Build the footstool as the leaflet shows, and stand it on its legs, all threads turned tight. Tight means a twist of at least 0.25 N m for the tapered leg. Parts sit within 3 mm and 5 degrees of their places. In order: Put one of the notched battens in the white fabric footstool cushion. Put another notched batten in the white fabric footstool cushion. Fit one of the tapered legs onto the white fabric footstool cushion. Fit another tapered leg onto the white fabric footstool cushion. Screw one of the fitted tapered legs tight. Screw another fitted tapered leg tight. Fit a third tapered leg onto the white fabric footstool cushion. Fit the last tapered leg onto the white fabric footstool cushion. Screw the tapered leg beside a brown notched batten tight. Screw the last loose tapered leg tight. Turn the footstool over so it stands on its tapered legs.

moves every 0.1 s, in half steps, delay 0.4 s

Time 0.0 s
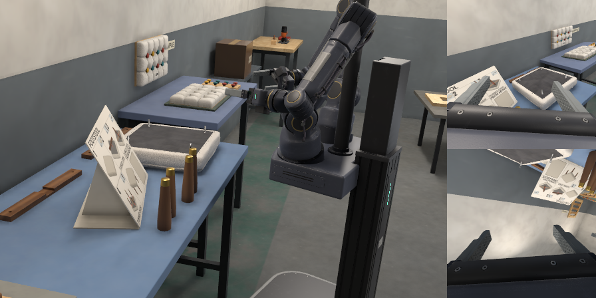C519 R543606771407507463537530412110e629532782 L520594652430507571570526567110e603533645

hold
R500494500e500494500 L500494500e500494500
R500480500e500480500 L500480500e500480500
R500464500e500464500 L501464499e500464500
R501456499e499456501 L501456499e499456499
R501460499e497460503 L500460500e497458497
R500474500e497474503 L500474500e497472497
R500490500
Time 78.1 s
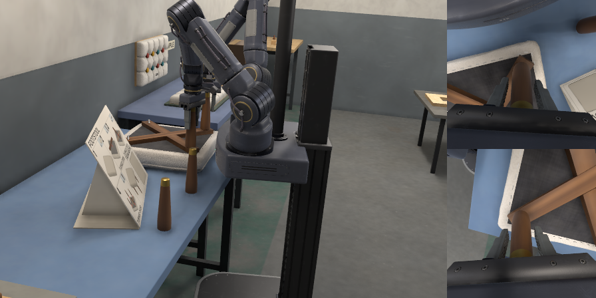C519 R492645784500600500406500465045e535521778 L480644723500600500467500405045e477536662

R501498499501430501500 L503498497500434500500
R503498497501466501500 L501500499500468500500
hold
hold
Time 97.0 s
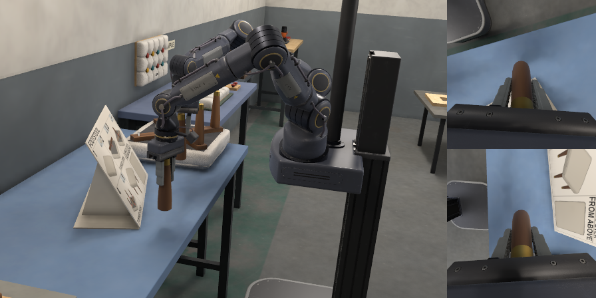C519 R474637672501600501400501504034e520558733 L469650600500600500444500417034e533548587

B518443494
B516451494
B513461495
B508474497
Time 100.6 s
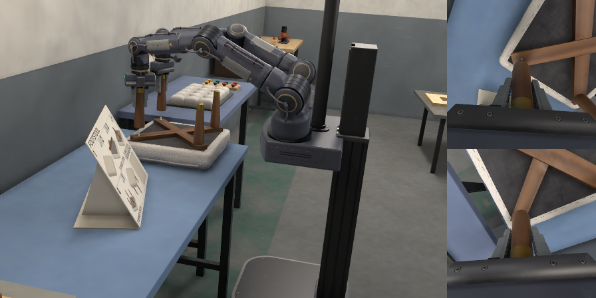C519 R442632807500600499449499414034e520570820 L427633746500600500595500530034e493562705

R503498500500498500500
R503498500
R504498499500500500500 L503498497
L501498496
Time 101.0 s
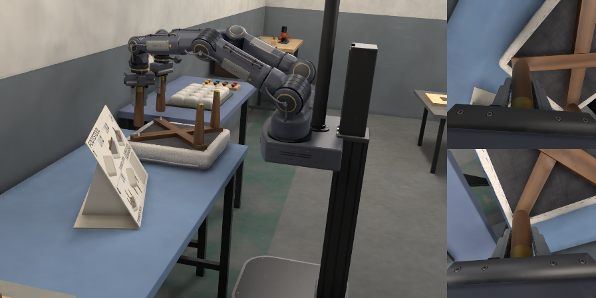C519 R441633810500600500453500412034e519571820 L426633749500600500592500538034e493564708

hold
L503498497
hold
hold
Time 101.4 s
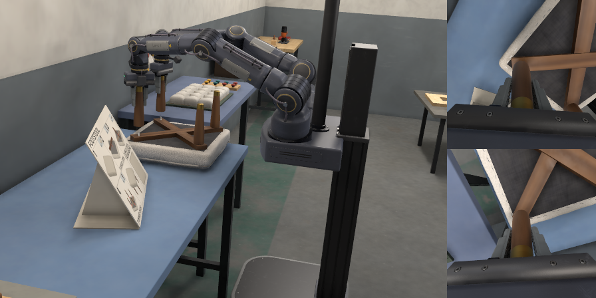C519 R441633810500600500453500412034e519571820 L426633749500600500593500538034e493564708

R501514496 L504514499e493514496
R503528492 L503528497
R503536494 L503536497
R503526497 L503528497
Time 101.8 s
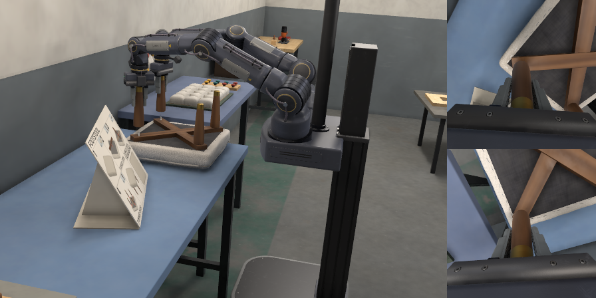C519 R441633810500600500453500412034e519571820 L426633749500600500593500538034e493564707

R503524500 L504524499
R503520497 L504520499
R504514499 L501514499
L503506500
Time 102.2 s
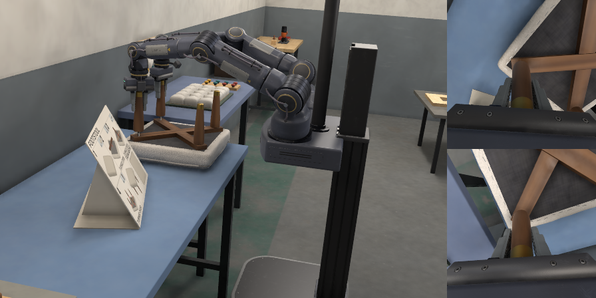C519 R441639809500600500453500412034e519573820 L426639748500600500593500538034e492566706

hold
hold
R503504497500542500500e496508499 L503506500500542500500
R503504497500586500500 L503506500500586500500
